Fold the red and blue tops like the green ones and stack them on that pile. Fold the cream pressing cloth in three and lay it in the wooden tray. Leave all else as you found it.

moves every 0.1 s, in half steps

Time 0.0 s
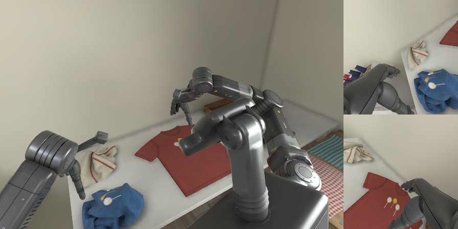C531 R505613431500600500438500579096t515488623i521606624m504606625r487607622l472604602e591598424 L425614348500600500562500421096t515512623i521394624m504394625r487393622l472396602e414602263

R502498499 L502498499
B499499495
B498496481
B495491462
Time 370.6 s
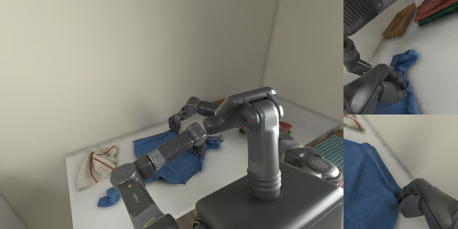C531 R497666478499600501422499563001t516537625i521557626m504551626r487549622l472553609e587622428 L527666430500600501481501402000t515464625i522449626m504449626r488449622l472450609e457634364

Rt499507499i500493499l500496500 Lt503475490i498513495m501507496
R501506497t500509499i500498499 Lt505463482i497520491m501510494
Rt500511496i499493497m500496497 Lt506460479i497522489m501511494
R503504496t502525490i498486495m501492496
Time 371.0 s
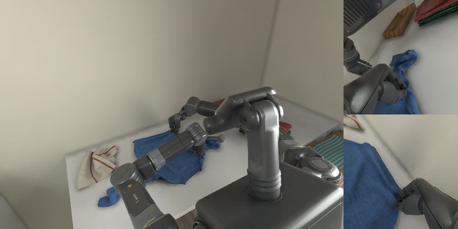C531 R497666478500600501422499563000t515539626i521554626m503549627r487547622l472549609e587622428 L527666430500600500481500402000t514464625i522450626m502451625r488453622l472451609e457634364

Rt504536481i498478491m502488493
R501504497t505540479i498477490m502487493
Ri498477489
Rt505539479m503490494
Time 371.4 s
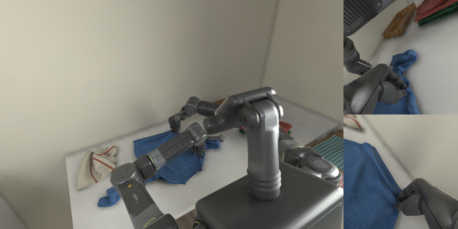C531 R497666478500600501422499563000t516540625i522553626m503547626r487547622l472549609e587622428 L527666430500600500481500402000t514463625i522449626m502451625r488453622l472451609e457634364

Lt506460479i497523489m503511495
hold
Lt506459479
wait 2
R500502496 L501494497
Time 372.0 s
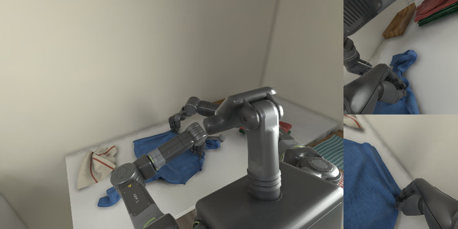C531 R497666478500600501422499563000t516540625i523553626m503547626r487547622l472549609e587622428 L527666430500600500481500402000t514464625i521450626m502451625r488453622l472451609e457634364

R500500496 L504488495
R502498495 L509480495m503511494
R501494493 L511476494
R501490493 L513474491
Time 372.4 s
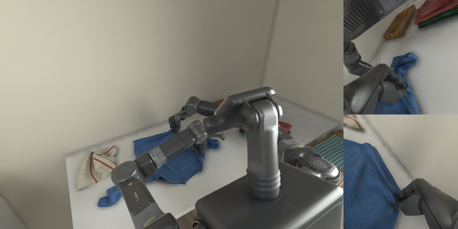C531 R497665477500600500422500562000t516541625i523553626m503547626r487547622l472549609e587622428 L528662430500600500481500402000t515464625i521450625m507451626r488453622l472451609e458632365

R499486494499500498500 L513476486
R497484495502500495500 L516478482
R494482494506500490500 L515480481498502501500
R493484492508500486500 L515484478498504501500
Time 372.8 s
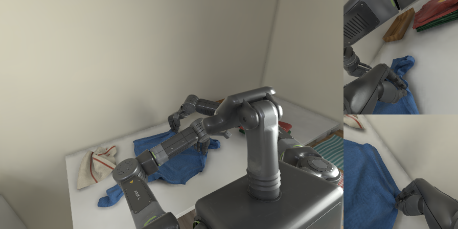C531 R497663477505600502422502563000t516541625i523553626m503547626r487547622l472549609e586620428 L531659427500600500480500402000t515464625i521450625m507451626r488453622l472451609e459630366

R493484492507500487500 L515488478
R494486494505500488500 L515494481500502500500
R495486496504500491500 L512496484500502500500
R497492495503500494500 L508496489
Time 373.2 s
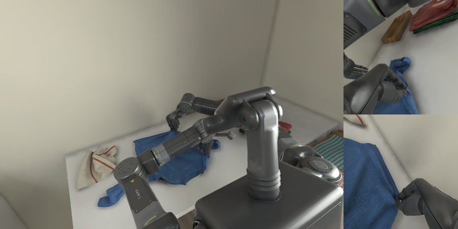C531 R496661476511599505422506563000t516541625i523553626m503547626r487547622l472549609e582617427 L534658424500600500479500402000t515464625i521450625m507451626r488453622l472451609e460630366

hold
hold
R499498498 L501498497
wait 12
R494494494503500496500 L493496492503502494500
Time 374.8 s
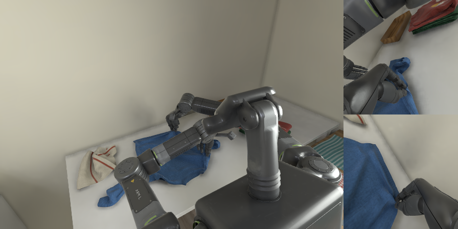C531 R496660476512599506422506563000t516541625i523553626m503547626r487547622l472549609e581617427 L534657423500600500478500402000t515464625i521450626m507451626r488453622l472451609e460630366

R489492492505500493500 L487492489508504489500
R483490489508500489500 L481490485509504484500
R480490488509500488500 L480488484511506483500
R479490486510500485500 L476492481510506481500
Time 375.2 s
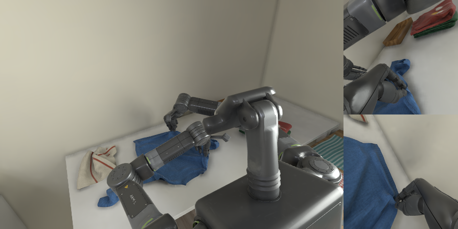C531 R494659475518598510423508563000t516541625i523553626m503547626r487547622l472549609e577615426 L532656421509599505476507403000t515464625i521450626m507451626r488453622l472451609e454634362

R477492487509500484500 L475492479512506480500
R474494485511500483500 L471494479514506476500
R473496483513502482500 L471496479514508476500e447538440
R473500483513502482500 L468502479515508478500e449536435
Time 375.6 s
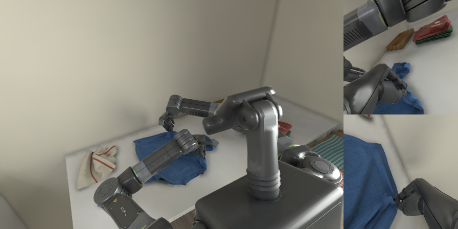C531 R489658472530594517424512564000t516541625i523553626m503547626r487547622l472549609e568613423 L527655418524596513473520406000t515464625i521450626m507450626r488453622l472451609e444641352

R473502483514502479500 L468506479514508479500
R474506485514504479500m502490494 L466510480515508481500
R475508484513504482500 L469512480513506482500
R479510486512504484500 L473512483511504483500
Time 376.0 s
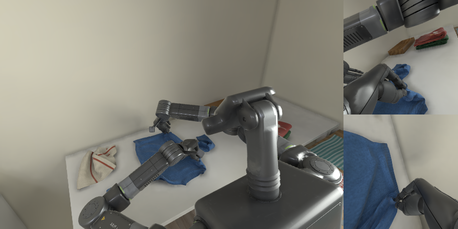C531 R484659470542587524428517567000t516542625i523553626m503545625r487547622l472549609e557612418 L521657415537591521472532409000t515463625i521450626m507450626r488453622l472451609e436648339

R483512489511504487500 L476514486508504486500
R486512492509504488500 L482514487506502490500
R489510492507502492500 L484514488505500493500
R491510491508502493500 L490514490505500493500
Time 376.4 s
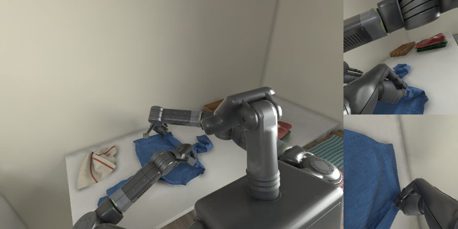C531 R481662468550582528431518570000t516543625i523553626m503545625r487547622l472549609e549613413 L517660412544586525474539412000t515463625i521450626m507450626r488453622l472451609e433652330

R494508494506502494500 L489512492503500494500
R497506495 L495508496
hold
R502500499
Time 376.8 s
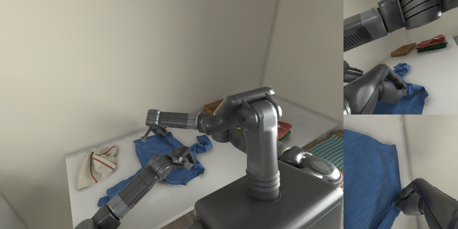C531 R480663468553580529432518571000t516543625i523553626m503545625r487547622l472549609e546614411 L515662412547585526475541412000t515463625i521450626m507450626r488453622l472451609e432653326

hold
hold
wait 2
Rt504532483i496480491m502494496r500502500l500502500 Lt504463482i498520490m498510494r499498500l500499500
R503498496t501513493i498496497m501504499r499509501l499507501 L502498499t502481492i499505497m497500497r499490501l499492501
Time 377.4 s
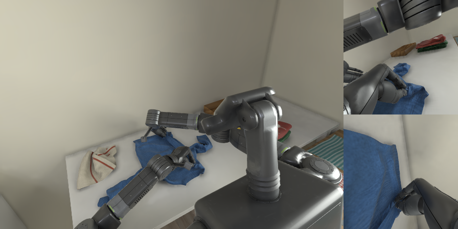C531 R480663468552580529432518571000t516543625i523553626m503545625r487548622l472549609e546614411 L515662412547585526475541412000t515463625i521449626m507450626r488453622l472451609e432653326

Rt500491499i498508499m501520503r499516501l498516501 Lt500503498i500489500m497487499r500485501l499483501
R503498496t499482500i499514499m501520501r500515500l500517500 L500498500t500512499i500484500m499486500r500484500l500481500
R503498496t500479501i498515499m501514500r501509499l501511500 L498498501501500502500t500516500i500482500m499485500r501490499l501488499
R502498495t500486501i499510500m501508499r501508499l501507499 L497498499t500512501i500489500m499490500r500492499l501493499
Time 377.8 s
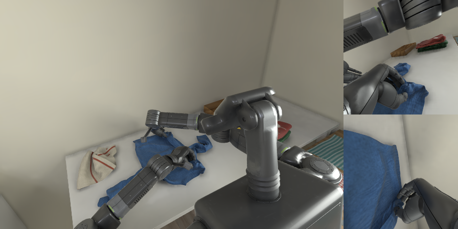C531 R480663467552580530432518571025t515526624i521568625m504565625r487564622l472567610e546614411 L515662412546585526475541412025t515474624i521432626m505434625r488436622l472431609e432653326

R502498495t500496500i499503500l501505500 Lt500504500i500497499m499495500r500495500l501497500
Rm500502500 L502498499m500499500
Lt500499500i500501500
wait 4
R505498497
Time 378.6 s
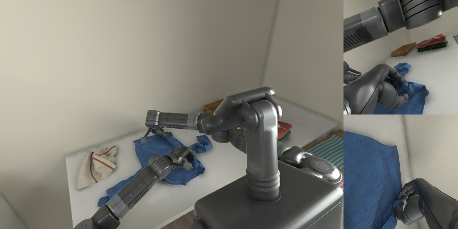C531 R480663467552580530432518571029t515525624i521568625m504568625r488569622l473571610e546614411 L514662412546585526475541412028t515475624i521431625m504431625r487432622l472429609e432653326

L504498498
hold
hold
hold
R494484494499500503500 L494482494497500504500
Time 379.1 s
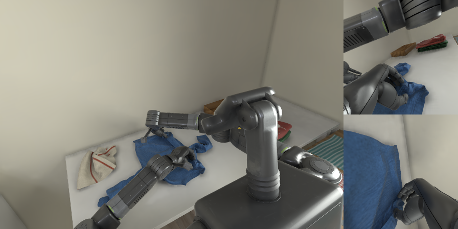C531 R480664466552580530432518571029t515525624i521568625m504568625r488569622l473571610e546614411 L515662412546585526475541412028t515475624i521431625m504431625r487432622l472429609e432653326

R484472488497500506500 L484466488496498505500
R478460485496500509500 L476454481494496506500
R482462484494500510500 L475454479492496507500
R493458490493502513500 L473452480491494509500
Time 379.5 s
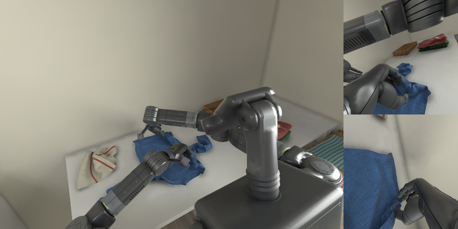C531 R476658464548583527431517571029t515525624i521568625m504568625r488569622l473571610e544612409 L510655409543587524475537410028t515475624i521431625m504431625r487432622l472429609e428647325

R503458496493502513500 L472450481490490510500
R515454499492502515500 L466446480490484510500
R524448498491502516500 L461442478487480509500
R535444497492502518500 L455440476484478513500e482436501
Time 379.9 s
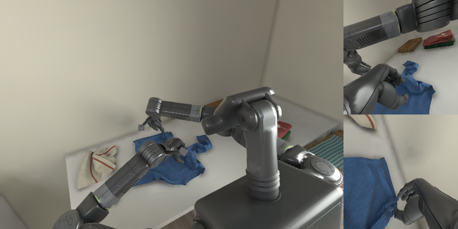C531 R477650463540589522430514571029t515525624i521568625m504568625r488569622l473571610e550608413 L503645405535591521482529406028t515475624i521431625m504431625r487432622l472429609e425638326

R544442497492504518500 L451436477483478514500e485430501
R553440496491504521500 L449436478483476514500e488432502
R559440495489504522500 L447438481483476514500
R565444494489502522500e589484534 L446444484483474514500
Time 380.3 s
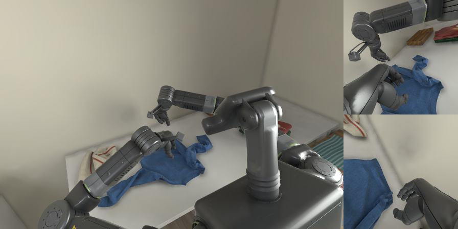C531 R484640463530594517431509571029t515525624i521568625m504568625r488569622l473571610e565604421 L494635401525595516494518402028t515475624i521431625m504431625r487432622l472429609e423625326

R568446491488502520500 L447450486483474514500
R568452486490504519500 L450458491485476515500
R567458482492506518500 L451466494489480513500
R569462476495506516500 L452472499493482513500
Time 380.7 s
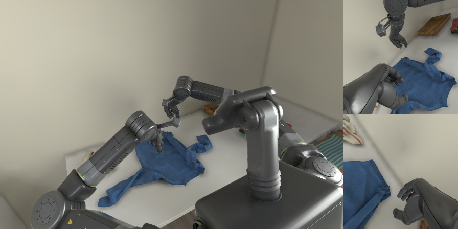C531 R498630460515598510431503573029t515525624i521568625m504568625r488569622l473571610e583602426 L481625398513599508510507401028t515475624i521431625m504431625r487432622l472429609e422616326

R573464472496506514500 L453476501497482511500
R573468467495504512500 L457478505499484510500
R574472464495504512500 L459480509498486508500
R570476465497504511500e576500497 L462484509498486508500
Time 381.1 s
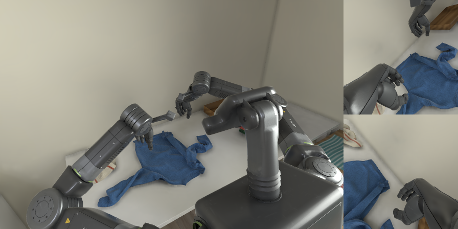C531 R511624454506600507434499575029t515525624i521568625m504568625r488569622l473571610e599603427 L472622399506600507521506402028t515475624i521431625m504431625r487432622l472429609e422612325

R568480466497504511500 L465486510498486508500
R563482466498504508500 L467490511498488508500
R560484468497504506500 L470492512497490506500
R555486468497502506500 L473494513498490505500
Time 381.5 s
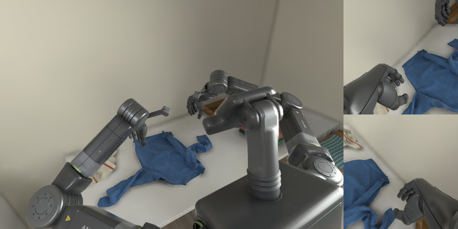C531 R523621448500600506436496577029t515525624i521568625m504568625r488569622l473571610e613603426 L465620402501600505529505404028t515475624i521431625m504431625r487432622l472429609e423610326

R550488471498502508500 L476494511498492505500
R534492479 L485496506500494504500
hold
hold
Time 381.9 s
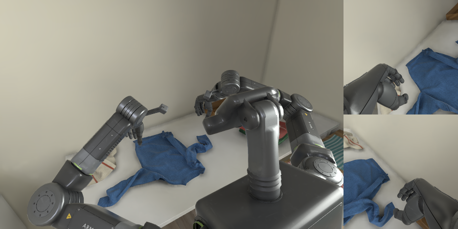C531 R530619444496600505437494577029t515525624i521568625m504568625r488569622l473571610e620604424 L462619403498600505533505406028t515475624i521431625m504431625r487432622l472429609e423610327

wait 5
R499498498
hold
hold
hold
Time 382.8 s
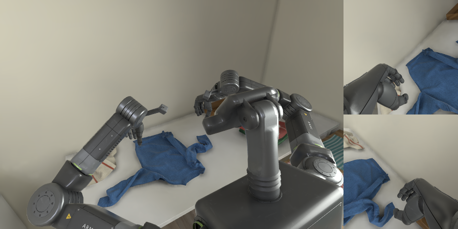C531 R530619444497600505437495577029t515525624i521568625m504568625r488569622l473571610e620604424 L461619403498600505533505406028t515475624i521431625m504431625r487432622l472429609e423610326

R502504508498504501500t500502500i500499500r500499500l500499500 L485504485500496500500m500499500r500503500l500503500
R502510517497508499500t501508498i500496499m500498499 L470512471500492500500t501491498i500505499m500502500
R503518523497512499500t500503500i500499500m500499500 L456518460497486499500t500498500i500502500r500502500l500502500
R502520524499512498500t501508498i500496499m500497499 L451522456497486499500t500494499i500504499l500501500
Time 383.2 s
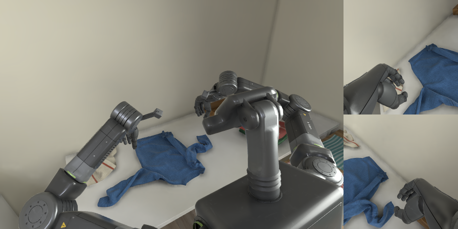C531 R530622447497600503441496581022t515530623i520566625m504567625r488568622l473570610e619605425 L455622398498600504539504408021t516470623i521434625m504433625r487434622l472431609e421611321

R505528529499514498500t501511497i500494498m500496499 L449528452497484499500t501483495i500509498m500505499e480516438
R506534531499514498500t500496501i501501500m500501500e499510503 L447534449499482498500t500499500i500501500m499500500e482516430
R506542531497516499500t499492502m500502501 L445542448497478499500t501491498i500505499m500503499e483520427
R506546531497518499500i500505502 L444548446497478499500t499511504i500495502m500499501e489520424
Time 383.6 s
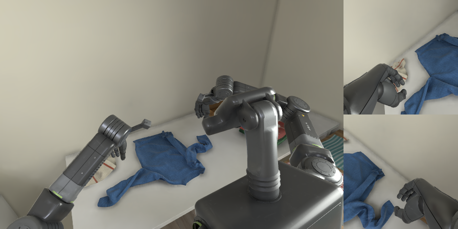C531 R531629454499600502450498586023t515528624i521566625m504567625r488568622l473570610e619607425 L445630388499600503550503413009t516462622i521439624m504435624r487434622l472432609e417614308

R505558529497520499500i500502501 L443558445496476497500t499508502
R504562528497520499500 L446560447496476497500
R504566525497520499500 L451564452497476499500
R505566522497518499500 L458564457497478499500
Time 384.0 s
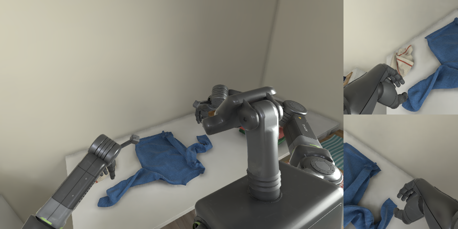C531 R532642459500600500462500592026t515526624i521567625m504567625r488568622l473570610e618612426 L434642378500600501563501422021t515471624i521435626m504435625r487434622l472432609e416619293

R504566516500514500500 L466564462497480499500
R504564512500510500500 L471564468500482500500
R503564510500508500500 L477562474501484502500
R502560508500506500500e500522500 L480558476500486500500
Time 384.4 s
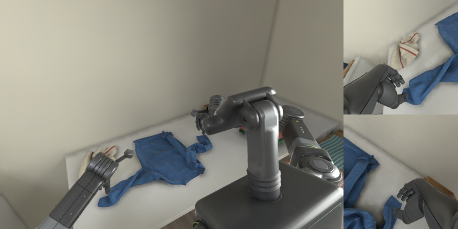C531 R532655462500600499468501595026t515526624i521567625m504567625r488568622l473570610e618618426 L429655373500600500572500430021t515471624i521435626m504435625r487434622l472432609e417621283

R503556505500506500500e500518500 L487554480500488500500
R503548505 L491546484500490500500
R503532501 L494528489
L498510496
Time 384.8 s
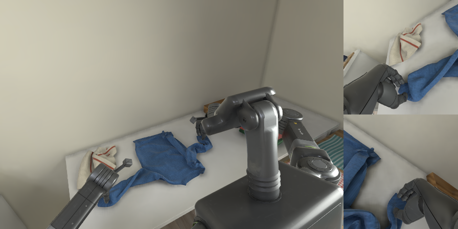C531 R532663463500600499470501595026t515526624i521567625m504567625r488568622l473570610e618621426 L427663370500600500576500434021t515471624i521435626m504435625r487434622l472432609e418623279

hold
R502498499500502500500
hold
R502498499
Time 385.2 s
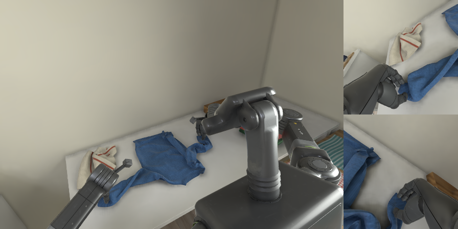C531 R532663463500600499471501596026t515526624i521567625m504567625r488568622l473570610e618621426 L427663370500600500576500434021t515471624i521435626m504435625r487434622l472432609e418623279

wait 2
R502500499 L504502498
R503504501503498501500 L506506499
R503508501 L507508501
R504508500 L507508501
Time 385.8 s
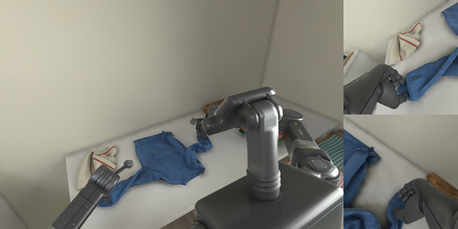C531 R532665463500600500470500595026t515526624i521567625m504567625r488568622l473570610e619622426 L427664370500600500576500434021t515471624i521435626m504435625r487434622l472432609e418623279

R502504499
hold
hold
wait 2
R502500499 L502500499
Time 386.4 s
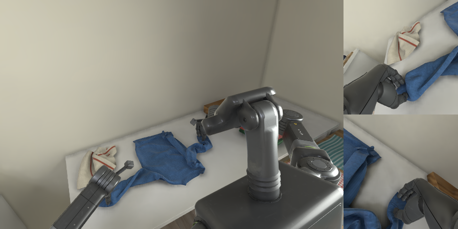C531 R532665463500600500470500595026t515526624i521567625m504567625r488568622l473570610e619622425 L428665370500600500576500434021t515471624i521435626m504435625r487434622l472432609e418624280

R502502499
R502504499 L502502499
R502504499 L502502499
R502504499 L502504499
